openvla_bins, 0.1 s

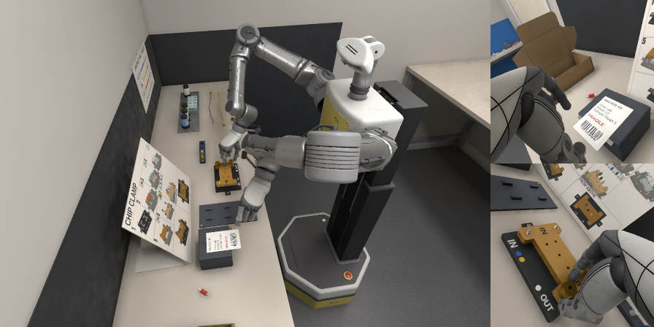R -66 -13 1257, 2 74 67, -80 41 -43, 17, tips 15 27 134, 17 74 135, 7 47 80, -11 43 71. L -14 174 891, -28 75 59, 27 -53 80, 34, tips 14 -16 125, 16 -86 127, 7 -47 80, -11 -43 71. Base. Camera 891, -2 -74 -67

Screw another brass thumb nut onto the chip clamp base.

128 128 128 129 129 128 40 128 129 128 128 127 128 128 128 128 128 128 128 128 128 128 128 128 128 84 128 128 128 128 128 128 128 128 128 128 128 128 128 128 128
